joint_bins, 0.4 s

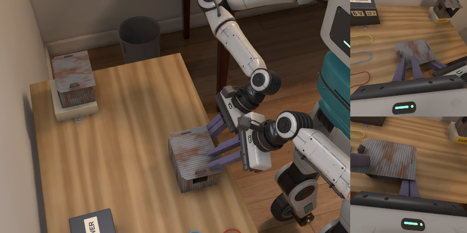R joints 67 38 -98 126 -159 92 -78, 468 -151 22, 66 -12 -74, -18 -98 0, 2. L joints 84 29 -97 115 -131 56 -98, 485 -39 98, 47 -46 -75, -37 -88 31, 19. Torso joints 386. Base. Camera 847 561 1083, -26 -59 -76, -90 43 -2

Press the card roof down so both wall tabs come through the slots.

128 128 128 128 128 128 128 45 128 128 128 128 128 128 128 39 128 128 128 128
